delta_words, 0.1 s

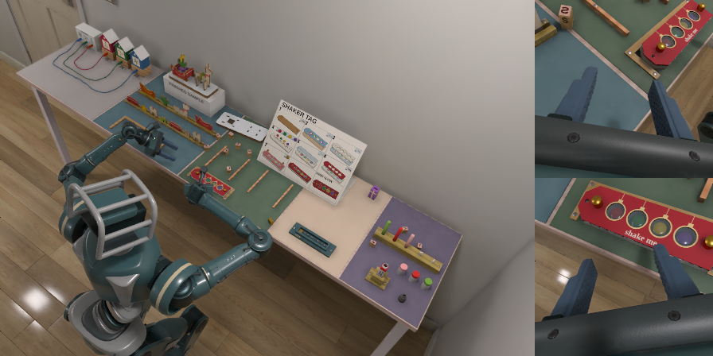R -160 1464 1129, 0 71 71, 100 -1 1, 60. L -292 1443 1292, 82 58 -2, -3 0 -100, 55. Base. Camera 1518, 6 77 63, 100 -8 0

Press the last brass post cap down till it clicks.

R left 19 near 3 tipaway 7 cw 6 L right 0
